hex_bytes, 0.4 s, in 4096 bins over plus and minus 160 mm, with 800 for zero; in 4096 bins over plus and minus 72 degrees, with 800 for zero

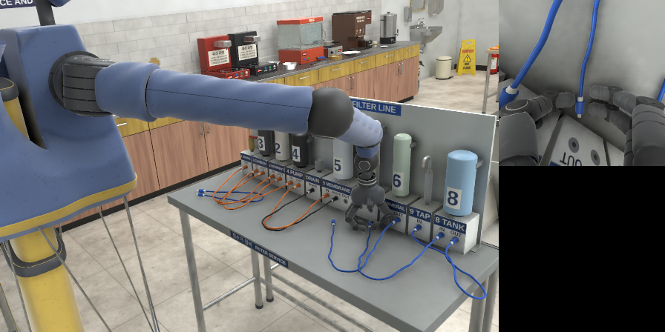R 354 784 1340, 7 99 8, -97 5 22, 21, tips 0 -22 158, 15 21 159, -15 22 160. Camera 788, -3 36 93, 100 8 0

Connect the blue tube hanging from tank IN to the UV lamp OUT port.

81A8028128038027E6EBA8008447FF8007C38008007C57F7
